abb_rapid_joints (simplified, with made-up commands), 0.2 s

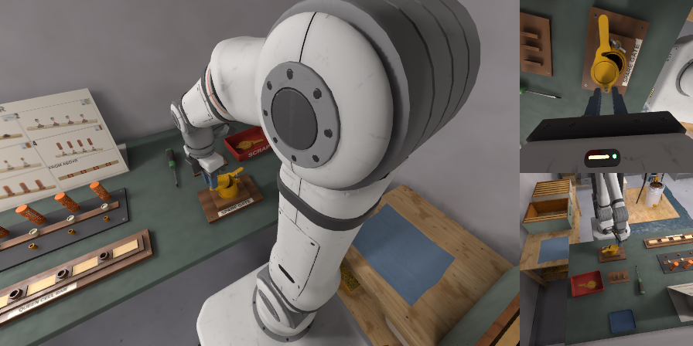R joints -8 -4 127 0 57 -99, 399 43 109, 0 0 -100, -96 -28 0, 19. Torso joints 390. Camera -7 107 562, 59 -33 -73, -49 -87 0
MoveAbsJ [-7.7,-3.8,126.8,-0.1,57.2,-98.7], v10, fine, tool0;
g_MoveTo 19.3;
Set_torso [389.8];

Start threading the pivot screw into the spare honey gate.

MoveAbsJ [-7.7,-3.0,127.3,0.0,55.9,-98.7], v40, fine, tool0;
g_MoveTo 17.0;
